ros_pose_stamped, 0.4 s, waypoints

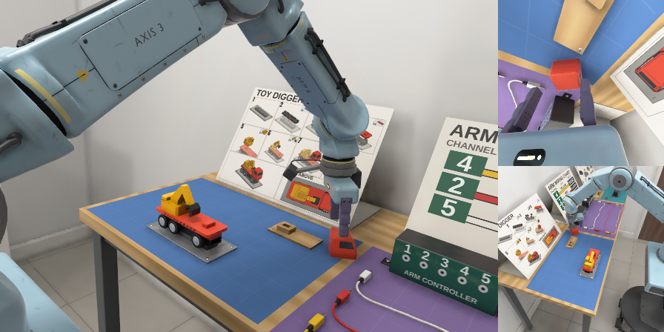R 676 -79 68, 6 -7 -100, 77 64 0, 64. Camera 27 -361 372, 75 59 -30, 64 -77 7
pose: {position: {x: 0.6757, y: -0.0786, z: 0.0680}, orientation: {x: 0.423, y: 0.905, z: -0.020, w: 0.040}}
gripper: {position: 0.0639}

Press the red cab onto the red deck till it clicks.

pose: {position: {x: 0.6842, y: -0.0897, z: 0.0635}, orientation: {x: 0.469, y: 0.882, z: -0.027, w: 0.047}}
